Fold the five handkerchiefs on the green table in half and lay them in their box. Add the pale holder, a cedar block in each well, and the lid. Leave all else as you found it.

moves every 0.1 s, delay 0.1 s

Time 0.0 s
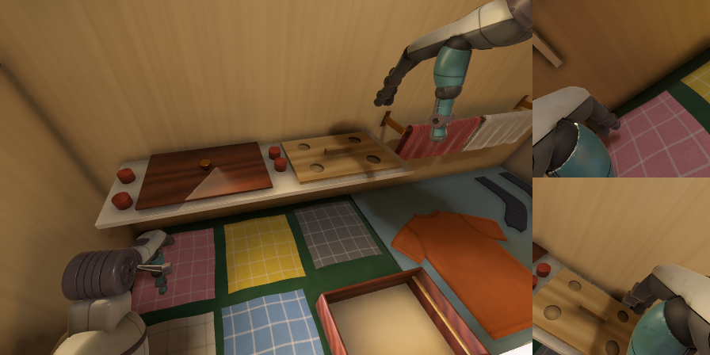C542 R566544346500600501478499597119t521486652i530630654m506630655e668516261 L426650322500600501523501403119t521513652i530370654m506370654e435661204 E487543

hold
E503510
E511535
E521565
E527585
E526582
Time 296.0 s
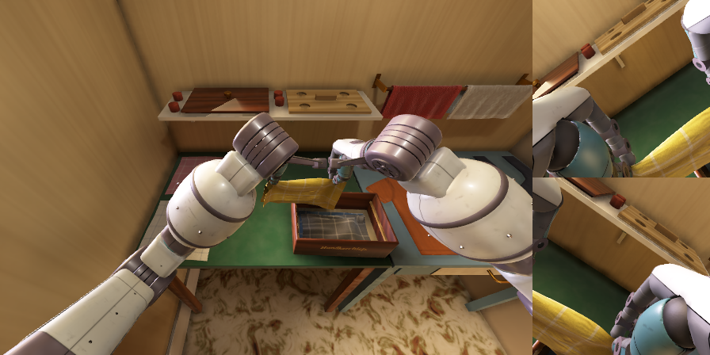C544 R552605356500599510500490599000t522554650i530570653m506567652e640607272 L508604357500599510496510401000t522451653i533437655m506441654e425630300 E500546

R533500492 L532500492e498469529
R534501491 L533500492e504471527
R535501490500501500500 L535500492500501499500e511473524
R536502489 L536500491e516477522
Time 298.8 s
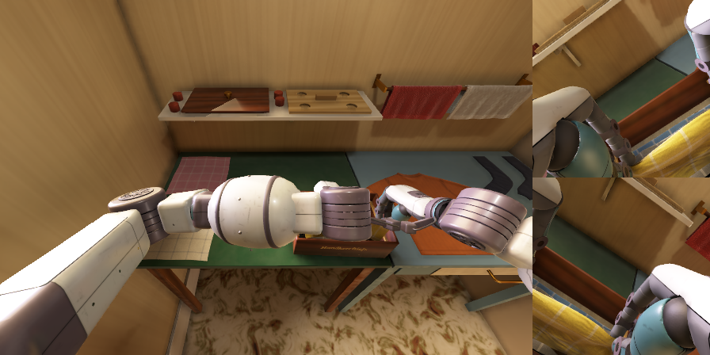C544 R585627336500600510502490599000t522554650i530570653m506567652e667578223 L541627338500600509494509401000t522451653i533437655m506441654e428603322 E500546

R500513505 L499513505
R500514507 L499514507
R500515507 L499515507
R500513503 L500514503e496502498
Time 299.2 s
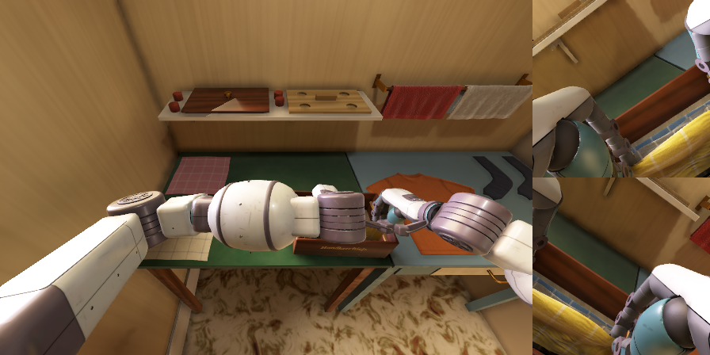C544 R585632339500600510502490599000t522554650i530570653m506567652e666583223 L541632340500600509494509401000t522451653i533437655m506441654e427605321 E500546

R500511497 L500511497
R500509491 L500508491
R500507490 L500507489
R500505492 L500504492
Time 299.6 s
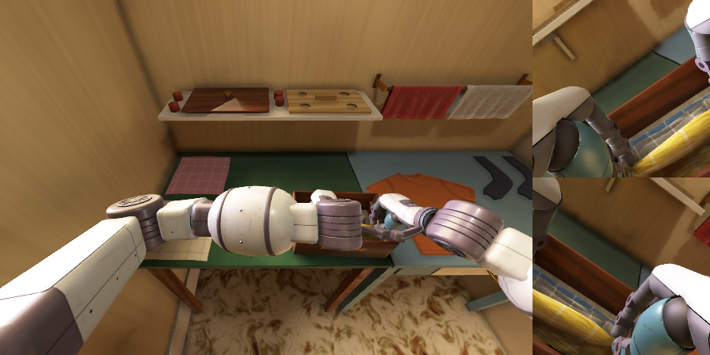C544 R585637337500600510502490599000t522554650i530570653m506567652e665585222 L541637339500600509494509401000t522451653i533437655m506441654e426606320 E500546

L500502496
R500501499
hold
hold
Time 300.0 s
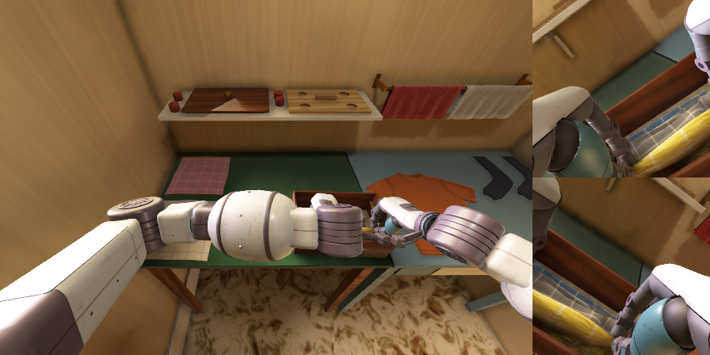C544 R585638336500600510502490599000t522554650i530570653m506567652e665585220 L541638337500600509494509401000t522451653i533437655m506441654e426608319 E500546

hold
hold
hold
hold
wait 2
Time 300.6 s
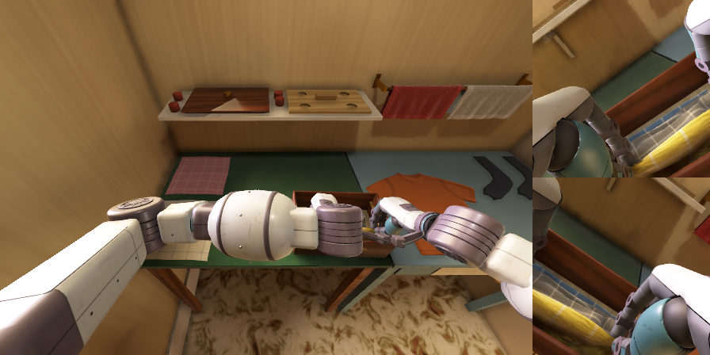C544 R585638336500600510502490599000t522554650i530570653m506567652e665585220 L541638337500600509494509401000t522451653i533437655m506441654e426608319 E500546

hold
R500502503 L500502503
R500504506 L500504506501500500500
R500506510 L500507510
R501507512501500500500 L500508512
R500509514 L500509514501500500500
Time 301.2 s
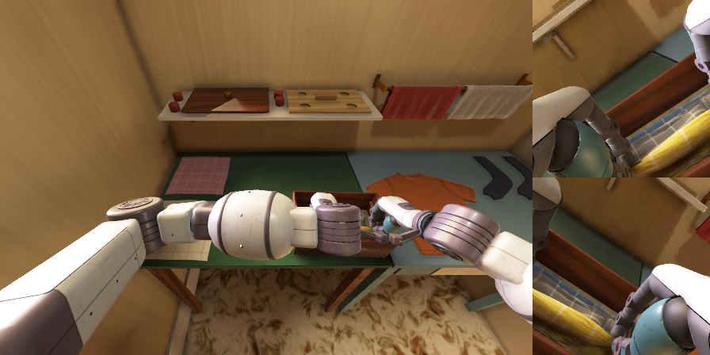C544 R585639338500600510502490599000t522554650i530570653m506567652e664587221 L541639339500599510494510401000t522451653i533437655m506441654e426608319 E500546

R500510515501500500500 L500509515e495497501
R500511515502500500500 L499510515502500499500e495497501
R500510515 L499510516
R500511514502500500500 L499511515502500500500
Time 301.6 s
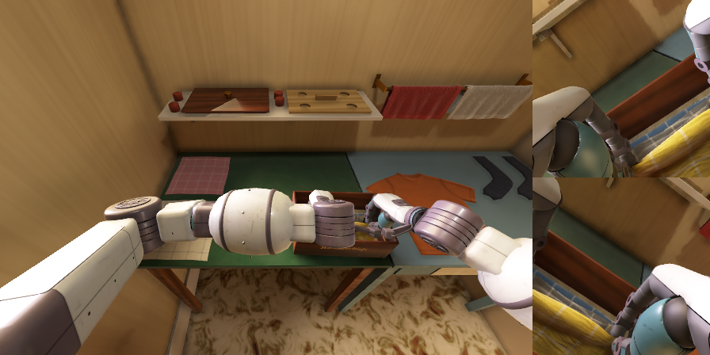C544 R585643344500599511502489599000t522554650i530570653m506567652e661594224 L541643345500599512494512401000t522451653i533437655m506441654e424607319 E500546

R500510515502500500500 L500510515502500500500
R500513514502500500500 L500512514502500500500
R500512514503500500500 L500512513502500499500
R500513513503500500500 L499513513503500499500
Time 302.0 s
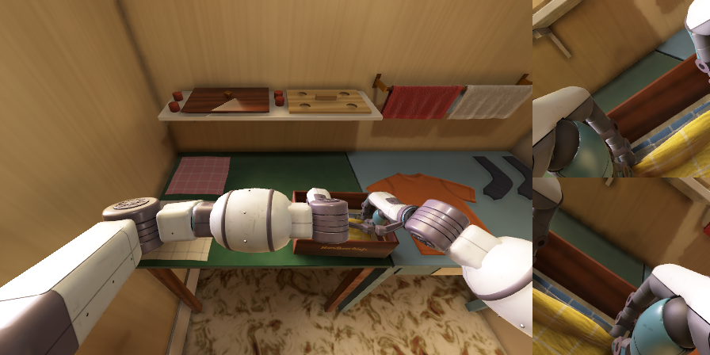C544 R585647350500599514502486599000t522554650i530570653m506567652e657600226 L541647351500599514494514401000t522451653i533437655m506441654e423608319 E500546

R500513511 L499514512e497500499
R500513510502500500500 L499514509502501500500
R500513508m500497499 L500513508
R500513505 L500512505501500500500
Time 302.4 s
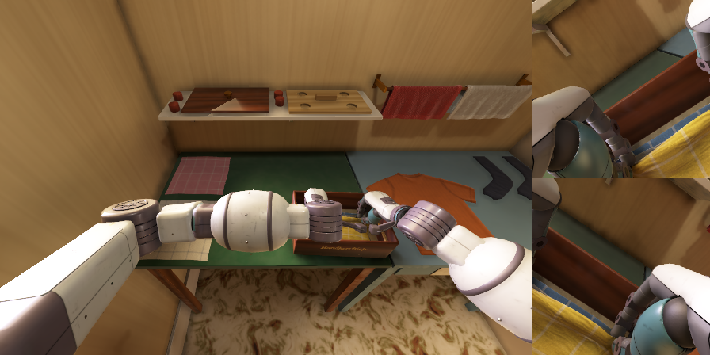C544 R585652355500599517502483599000t522554650i530570653m506567652e654605227 L541652356501599517494517402000t522451653i533437655m506441654e422608318 E500546

R500509503501500500500 L500509503
L500504501
L500502500
hold
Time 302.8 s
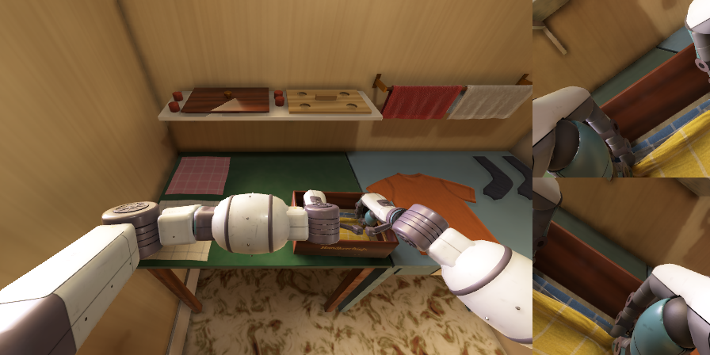C544 R585657356500598517502483598000t522554650i530570653m506567652e652608226 L541656358501598517494517402000t522451653i533437655m506441654e422610317 E500546

hold
hold
R501497500 L500496499
R501492499 L500492498
R500487497499500500500 L500487497499500500500
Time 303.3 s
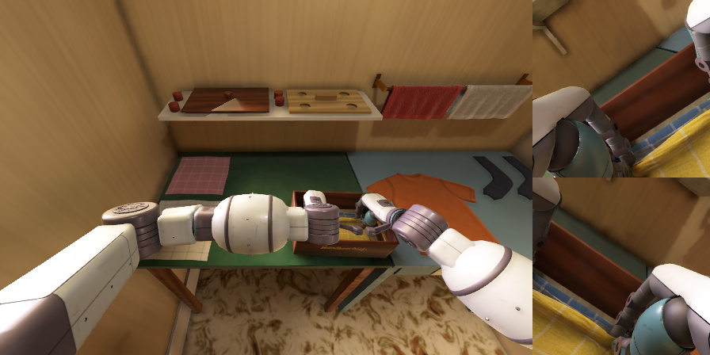C544 R585656356500598517502483598000t522554650i530570653m506567652e653608226 L541656358501598518494518402000t522451653i533437655m506441654e422610317 E500546

R500484496498500500500 L500484497498500500500e501493505
R500481495498500499500 L500481496498500500500e501491506
R500480494498500500500 L500480495498500500500e502492506
R500480494498500500500e509484505 L500480493498500501500e502493505
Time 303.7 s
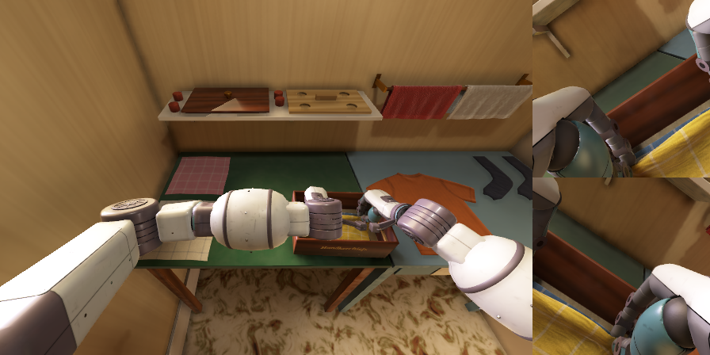C544 R585650355500599516502484599000t522554650i530570653m506567652e655605228 L541650357501599516494516401000t522451653i533437655m506441654e422607319 E500546

R500480494498500500500 L500480493498500501500e503493505
R501479494498500500500 L501479493498500500500e503493505
R500481492497500500500 L500481493497500500500
R500481493 L500482493
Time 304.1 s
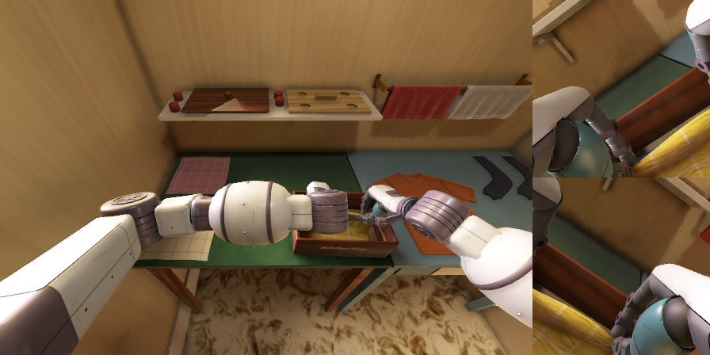C544 R585642352500599513502487599000t522554650i530570653m506567652e658599229 L541642354501599513494513401000t522451653i533437655m506441654e423605321 E500546

R500483493498500500500 L500482494498500501500
R501487494 L500486494
R500490496498500500500 L500490496498500500500
R500495498 L500495497499500500500
